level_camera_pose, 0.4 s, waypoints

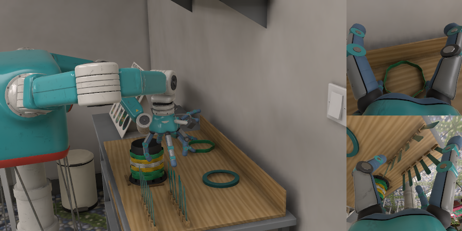R -41 487 1227, 1 100 1, -97 1 -24, 89, tips 0 -54 123, 93 0 111, 0 48 123, -95 0 110. L 73 587 1728, 99 14 -9, 3 -70 -72, 126, tips 0 88 113, 87 0 114, 0 -87 114, -89 0 113. Base. Camera 1492, -1 29 96, 100 4 0
R490622557501600501403501476089t500500500i500500500m500500500r500500500 L518647682599514491503430428126t500500500i500500500m500500500r500500500 B500500500

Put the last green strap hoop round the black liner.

R490622557501600500403501474061t500512500i504500497m500482500r498500499 Lt500503498i504500497m500496497r497500498
